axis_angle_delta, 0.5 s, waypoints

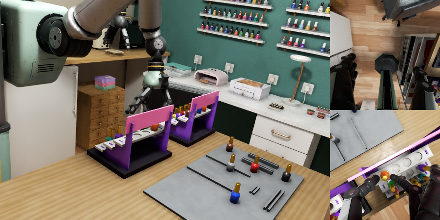R 276 -459 1029, -17 -30 -94, -89 45 1, 23, tips 0 -21 145, 23 99 132, 0 20 147, -23 97 134. L 585 79 1158, 0 0 -100, 0 -100 0, 126, tips 0 76 145, 23 -74 147, 0 -74 147, -23 -74 147. Base. Camera -496 -1032 1397, 77 54 -34, 61 -78 14

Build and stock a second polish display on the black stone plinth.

right position: 2.0 -6.1 6.9; rotation: 0.02 -0.04 1.00 5.2; gripper: 2.3; thumb: 0.0 0.1 0.0; index: 0.0 0.3 -0.3; middle: 0.0 0.1 0.0; ring: 0.0 0.5 -0.5
left position: -0.1 0.1 0.0
base: 0.0 0.0 0.0
